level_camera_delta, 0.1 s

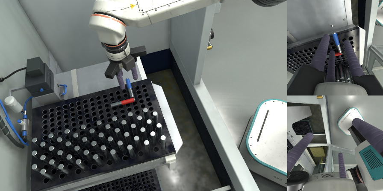R 399 369 715, 0 100 0, 51 0 86, 116. L -110 597 466, 2 100 2, 98 -2 18, 46. Camera 660, -7 83 55, 100 9 0

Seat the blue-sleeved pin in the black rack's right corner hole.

R500500500500500500500 L494508502498495503500
